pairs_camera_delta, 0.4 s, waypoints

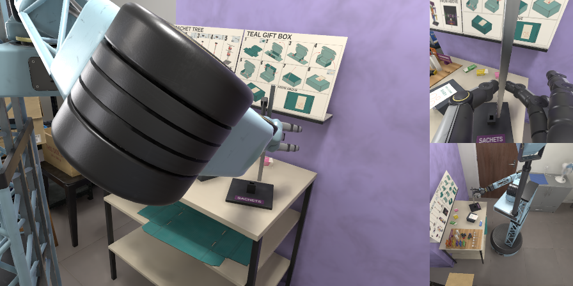R 166 -28 931, 26 -2 96, 95 15 -26, 7, tips 0 -16 175, 30 100 175, 0 15 177, -30 100 175. Base. Camera 552, 7 -93 -37

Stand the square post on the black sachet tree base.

position x=-9 y=+0 z=+4 rotation rx=-0.2 ry=-0.2 rz=-0.2 grip=-7 thumb thumb_x=+0 thumb_y=+20 thumb_z=-9 index index_x=+0 index_y=+0 index_z=+0 middle middle_x=+0 middle_y=-32 middle_z=-18 ring ring_x=+0 ring_y=+0 ring_z=+0 | base forward=+0 left=+0 turn_left=+0.0
